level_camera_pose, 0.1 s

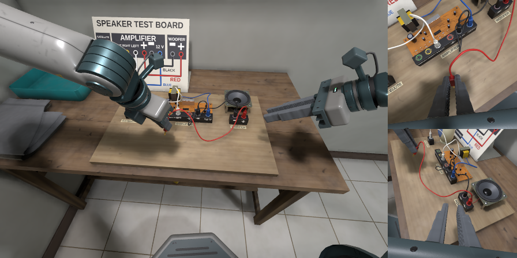R 221 333 336, -59 70 40, 56 -1 83, 19. L -89 380 339, 20 92 35, 86 1 -51, 11. Camera 1289, 0 76 65, 100 0 0
R555583334441570540556499583019 L478595335520592535586501449011

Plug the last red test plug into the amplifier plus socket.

L483595338524583551591500458000
